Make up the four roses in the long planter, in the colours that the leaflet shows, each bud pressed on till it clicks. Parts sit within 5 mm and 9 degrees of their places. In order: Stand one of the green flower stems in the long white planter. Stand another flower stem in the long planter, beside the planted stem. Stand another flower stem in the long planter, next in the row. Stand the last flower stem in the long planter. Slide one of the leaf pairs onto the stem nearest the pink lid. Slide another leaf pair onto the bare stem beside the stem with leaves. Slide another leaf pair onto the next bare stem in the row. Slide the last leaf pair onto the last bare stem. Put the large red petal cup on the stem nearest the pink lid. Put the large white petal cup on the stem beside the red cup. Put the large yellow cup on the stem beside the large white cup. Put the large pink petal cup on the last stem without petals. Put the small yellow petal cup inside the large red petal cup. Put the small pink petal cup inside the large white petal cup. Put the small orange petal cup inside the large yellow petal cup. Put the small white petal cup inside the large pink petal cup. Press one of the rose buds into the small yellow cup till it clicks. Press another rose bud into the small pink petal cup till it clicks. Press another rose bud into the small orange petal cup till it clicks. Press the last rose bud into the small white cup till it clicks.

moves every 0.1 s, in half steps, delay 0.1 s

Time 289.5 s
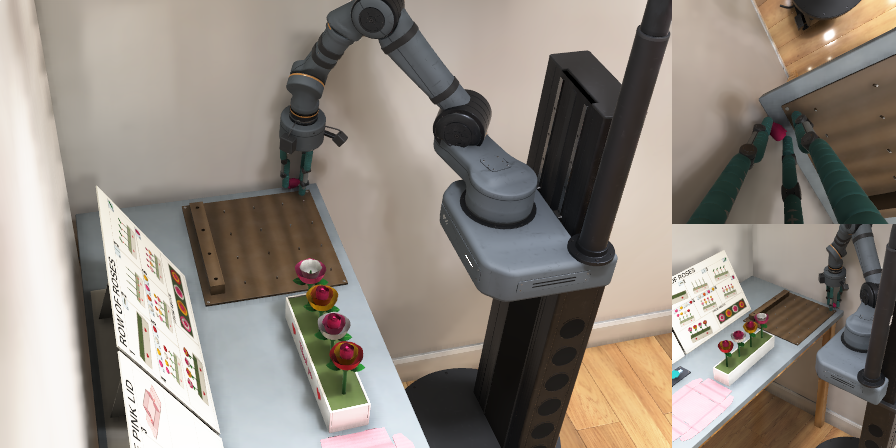C540 R481832688494599510552512415036e520711670

R500500500500500500500
hold
hold
hold
hold
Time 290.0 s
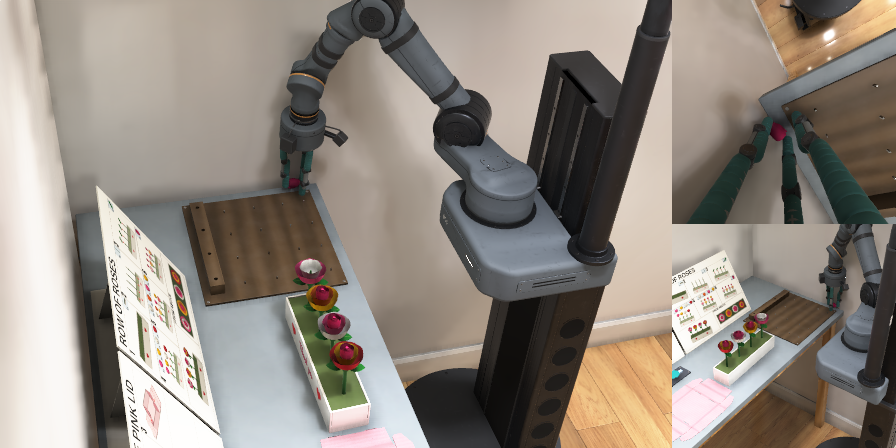C540 R481832688494599510552512415036e520711670

hold
hold
hold
hold
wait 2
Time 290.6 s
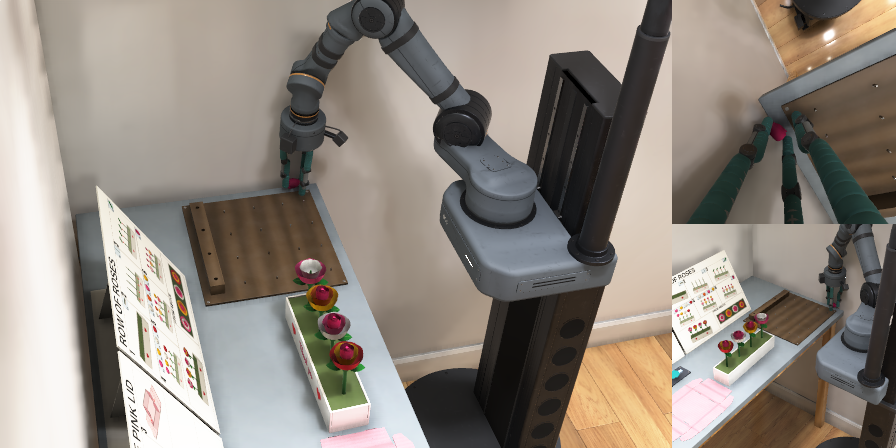C540 R481832688494599510552512415036e520711670

hold
hold
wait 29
R501492496
R504486491
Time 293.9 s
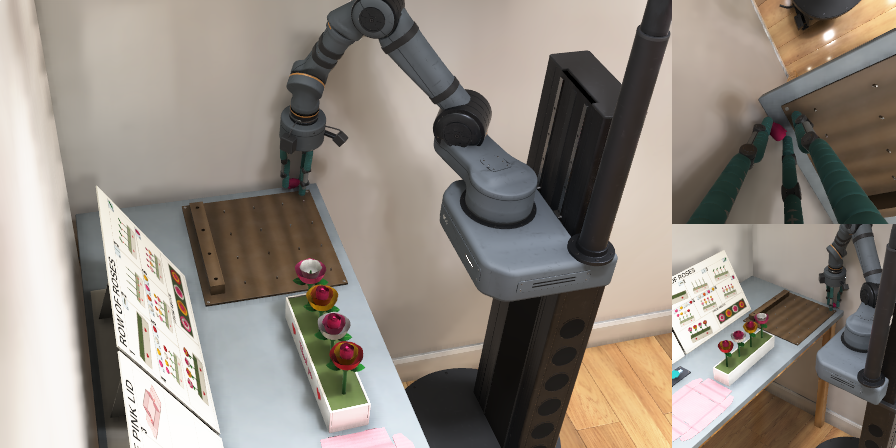C540 R481831688494599510552512415036e520711670

R503482484
R505480478
R506476464
R505474448500496498500
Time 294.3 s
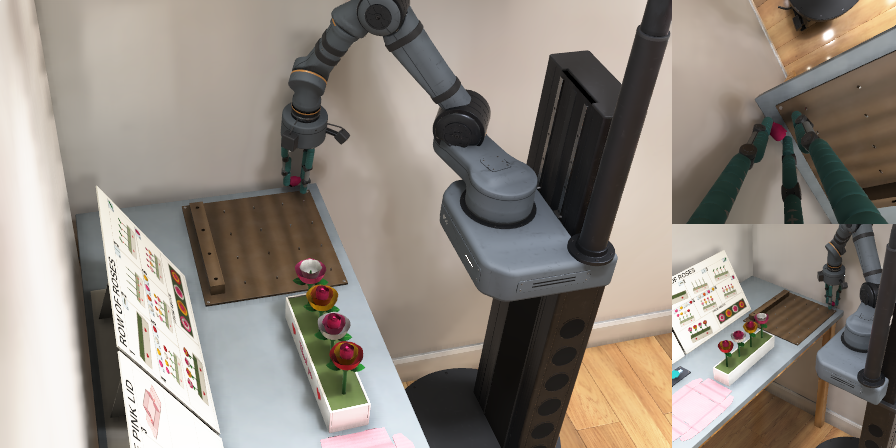C540 R482827683493599510552512415036e523707666

R498478434500488498500
R489486426498478500500
R482494414498466500500
R478498401498458500500
